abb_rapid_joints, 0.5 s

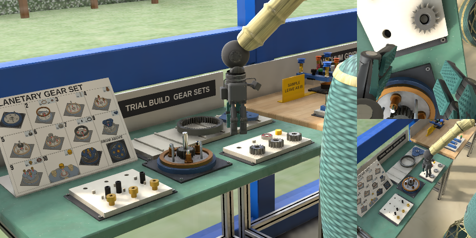R joints 156 27 10 122 -43 -44 -9, 613 -281 117, 1 1 -100, -66 75 0, 66. Torso joints 560. Camera -224 1076 615, 59 -75 -28, -79 -61 -6
MoveAbsJ [155.9,27.0,10.5,121.8,-42.8,-44.5,-9.1], vmax, fine, tool0;
g_MoveTo 66.0;
Set_torso [559.6];

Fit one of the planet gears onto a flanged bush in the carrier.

MoveAbsJ [158.0,30.6,3.8,127.6,-49.7,-40.7,-12.6], vmax, fine, tool0;
